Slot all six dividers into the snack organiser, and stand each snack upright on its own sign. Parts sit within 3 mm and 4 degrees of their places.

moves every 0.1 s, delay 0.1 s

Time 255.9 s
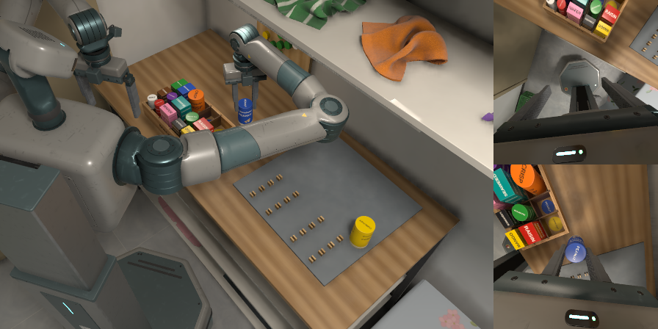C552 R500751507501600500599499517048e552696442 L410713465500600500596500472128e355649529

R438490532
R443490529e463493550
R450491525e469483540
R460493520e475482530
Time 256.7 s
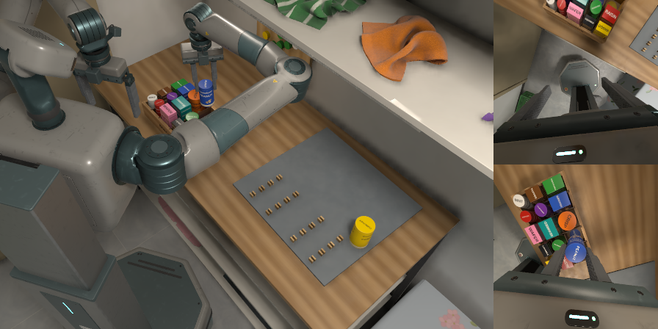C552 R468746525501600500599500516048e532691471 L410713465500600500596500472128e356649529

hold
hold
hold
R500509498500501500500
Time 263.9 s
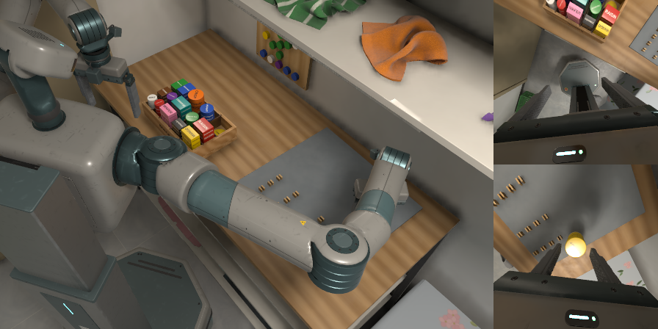C552 R589765404500600500600500494072e543680335 L410713465500600500596500472128e355649529

R498525500
R499523500
R499515500500500500500
R499507499
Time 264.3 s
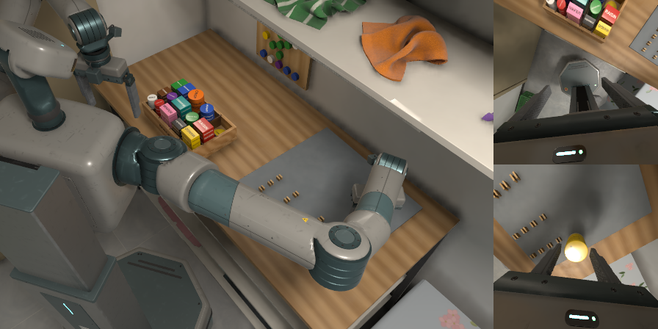C552 R589771405500600500600500494072e544680336 L410713465500600500596500472128e355649529

hold
hold
hold
R499498500500500500482
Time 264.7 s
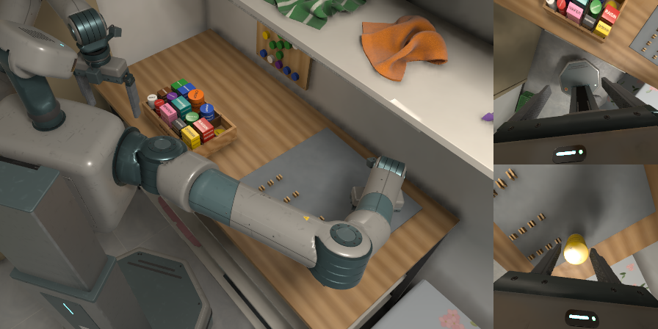C552 R589775404500600500600500494072e544680337 L410713465500600500596500472128e355649529

hold
hold
hold
R498491500
R496478502500500500497
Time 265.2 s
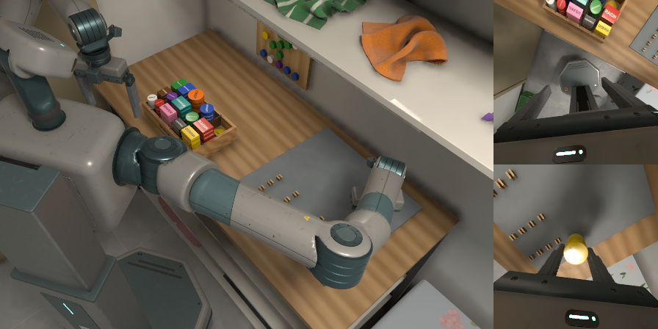C552 R589775405500600500600500494056e544680337 L410713465500600500596500472128e355649529

R488469509e498500497
R475467522e501502501
R463472534
R454480543
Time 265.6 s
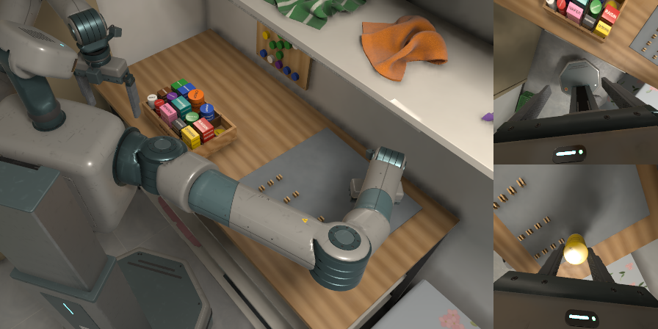C552 R587768406500600500600500494056e543680336 L410713465500600500596500472128e355650529

R450486546500501500500
R448489547
R448489547e517508530
R448489547e519512537
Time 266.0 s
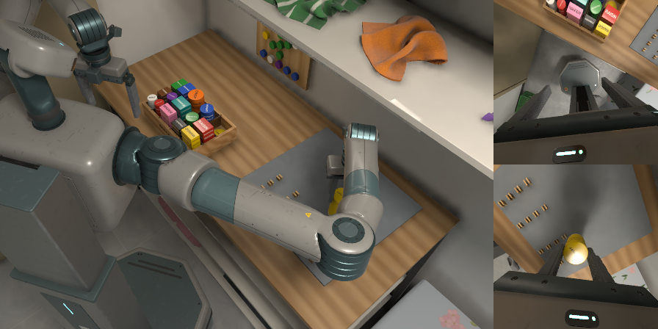C552 R570761423500600500600500493056e547680342 L410713465500600500596500472128e355649529

R447489548
R447489548
R447490548
R448490548500501500500
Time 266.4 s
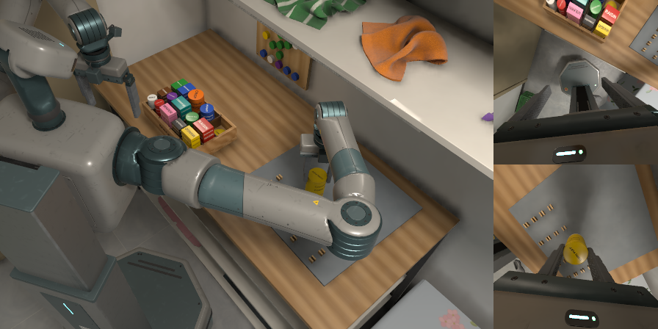C552 R553758439500600500600500493056e554684355 L410713465500600500596500472128e355649529

R448490548
R448489547
R448489547
R447489547501501501500
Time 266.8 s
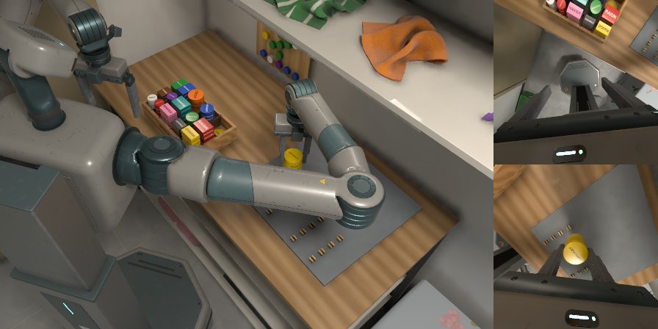C552 R537755456501600499600499492056e560688375 L410713465500600500596500472128e355649529

R447489548e503510575
R447489548e499508576
R448489548e493505580
R448490547e489504578
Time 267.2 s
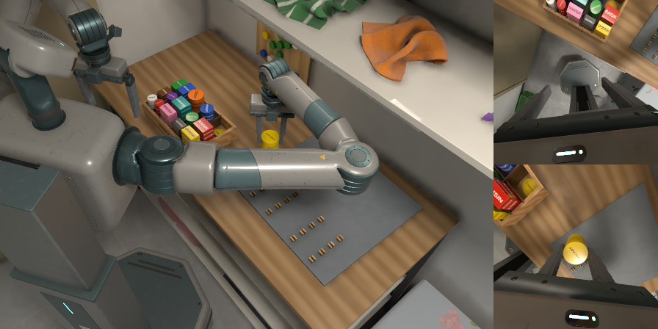C552 R520752472500600500600500491056e562692400 L410713465500600500596500472128e355649529

R448490547500501500500e484504578
R448489547e479502577
R448489547e475501574
R448489547e471498572
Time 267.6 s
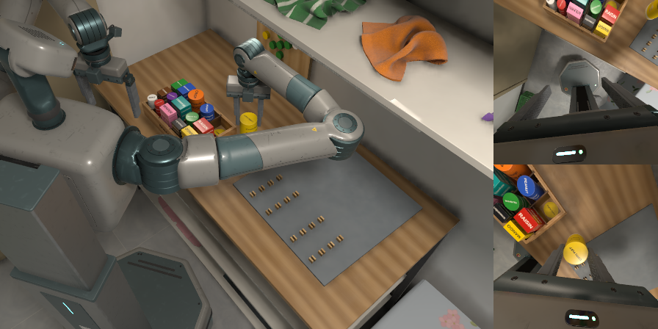C552 R503749489500600500600500490056e558693426 L410713465500600500596500472128e355649529

R450490544
R455491540
R462491533
R471493525501501500500
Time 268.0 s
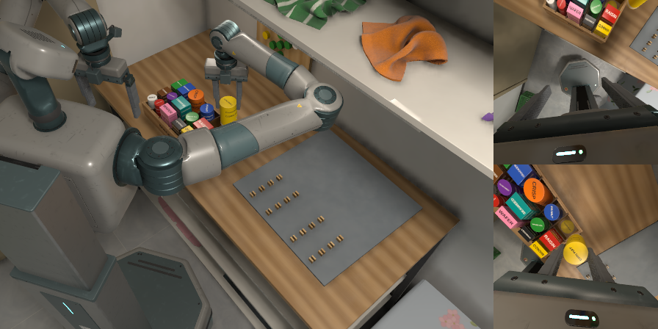C552 R488747503500600499600500490056e548693449 L410714465500600500596500471128e355650529

R480496517
R489497509
hold
hold
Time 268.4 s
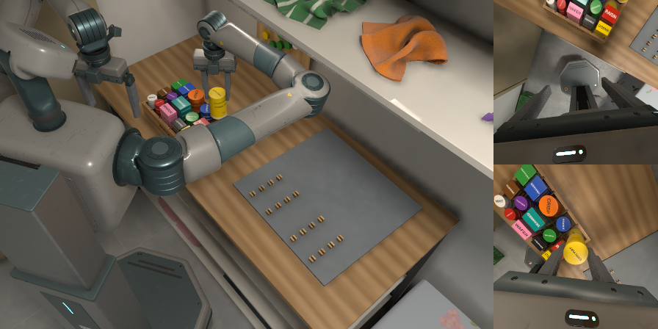C552 R479745512500600500599500489056e543692458 L410713465500600500596500472128e355649529

hold
R499508499
R499518499
R499530499
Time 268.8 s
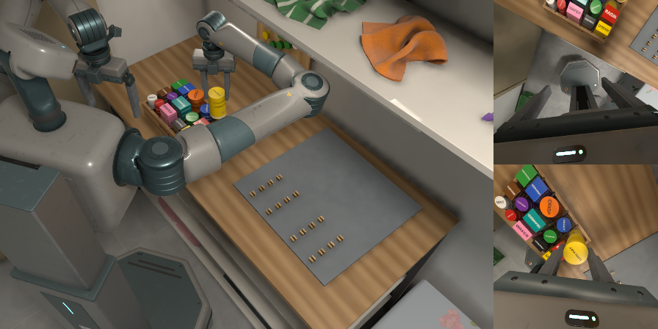C552 R479746512500600500599500489056e543692458 L410713465500600500596500472128e355649529

R499537499
R499541499
R499542499
R499539499
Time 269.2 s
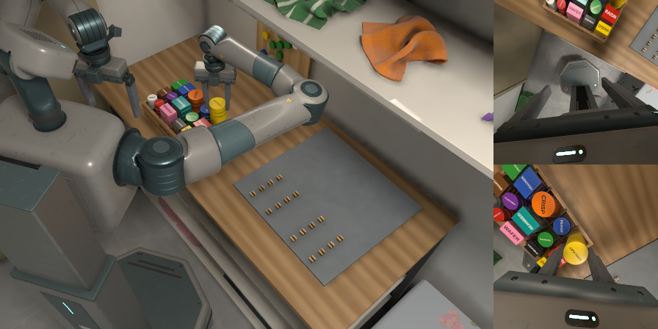C552 R479758512500600500599500489056e543699457 L410713465500600500596500472128e355650529

R499535499
R499527499
R499519499
R499510499
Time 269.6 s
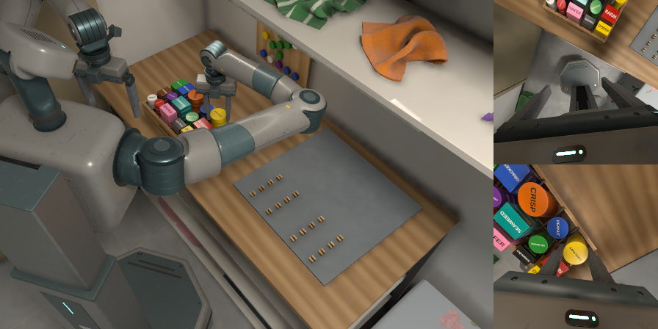C552 R479769512500600500599500489056e543706456 L410713465500600500596500472128e355649529

hold
hold
hold
R499499500500500500506
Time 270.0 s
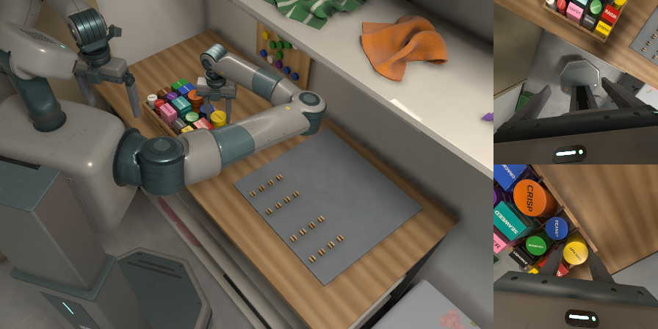C552 R479772512500600500599500489056e543707456 L410713465500600500596500472128e355649529

hold
hold
R498499499
R498492499
R499480499
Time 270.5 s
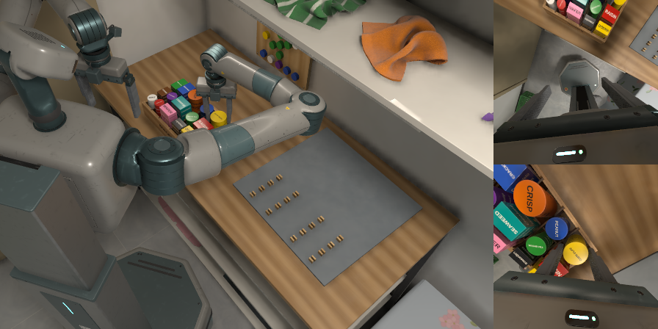C552 R479772512500600500599500489062e542708456 L410713465500600500596500472128e355650529

R499468499
R499461499
R498462499e500478505
R499468500
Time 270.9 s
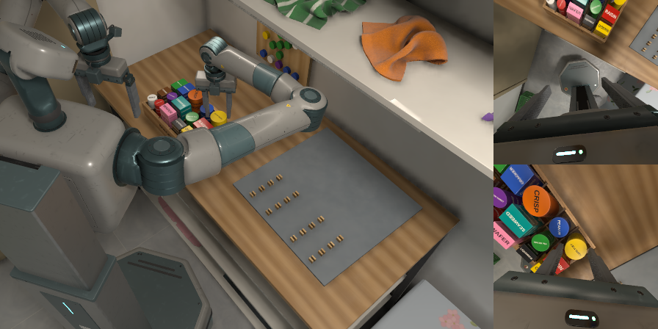C552 R479764512500600500599500489062e543704456 L410713465500600500596500472128e355650529

R499477500
R499487499
hold
hold
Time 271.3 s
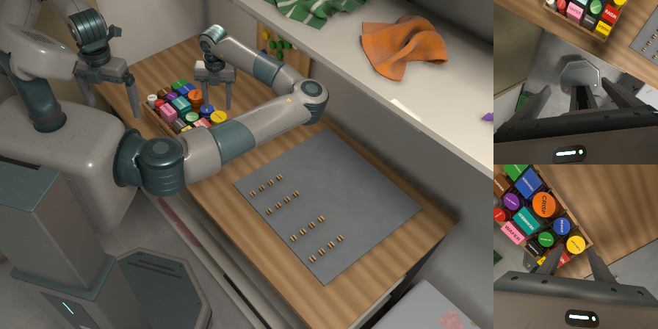C552 R479755512500600500599500489062e543698457 L410713465500600500596500472128e355650529

hold
R494497485
R489495469
R484492451e509495487
R481491442e507494488
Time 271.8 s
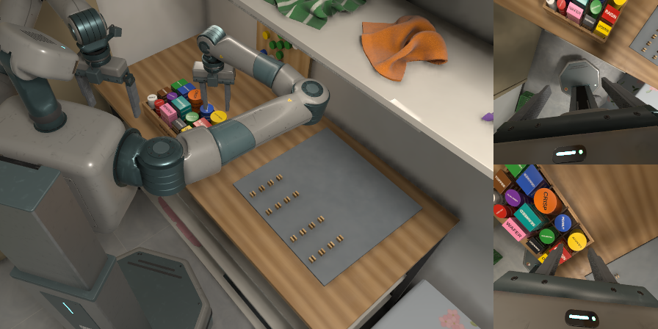C552 R478755510500600500599500489062e544698456 L410713465500600500596500472128e355650529

R481491441e507494489
R482493446
R486494456
R489494467
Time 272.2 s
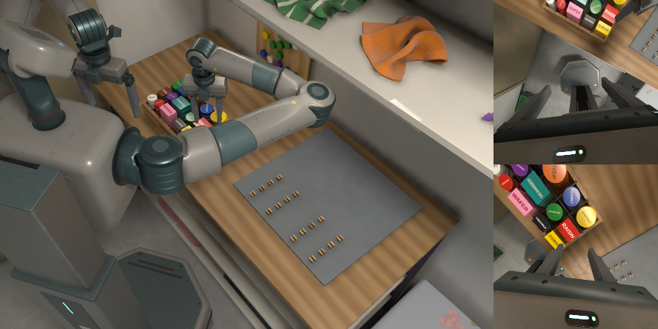C552 R472752490500600501599500489062e546696452 L410713465500600500596500471128e355649529

R493496480
hold
hold
hold
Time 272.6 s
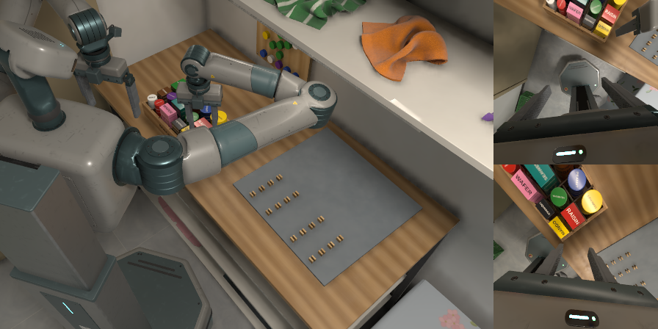C552 R469751481500600501599500489062e547695451 L410713465500600500596500472128e355649529

R498499499
hold
hold
hold
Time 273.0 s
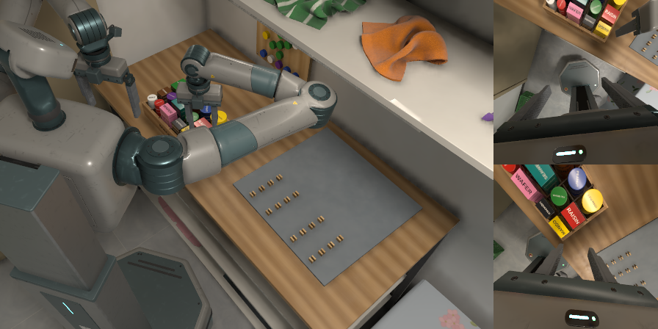C552 R469751481500600500599500489062e547695451 L410713465500600500596500472128e355649529

R499499499
hold
hold
hold
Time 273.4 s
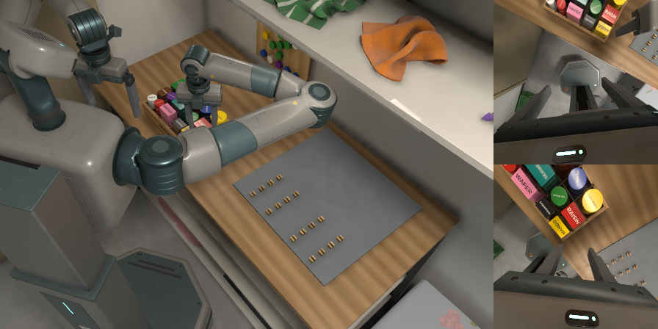C552 R469751481500600500599500489062e547695451 L410713465500600500596500472128e355649529

done
